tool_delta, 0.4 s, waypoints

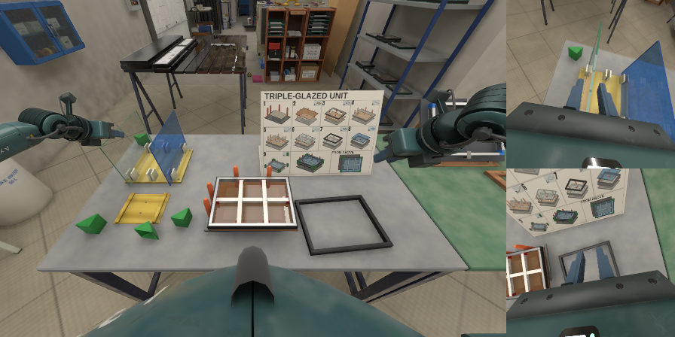R 327 300 339, -1 85 53, 100 1 1, 22. L -474 360 527, 2 66 75, 100 -3 0, 26. Base. Head 0 45. Camera 550, 0 71 71, 100 0 0

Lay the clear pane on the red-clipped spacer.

R500500500 L498500502500500500500
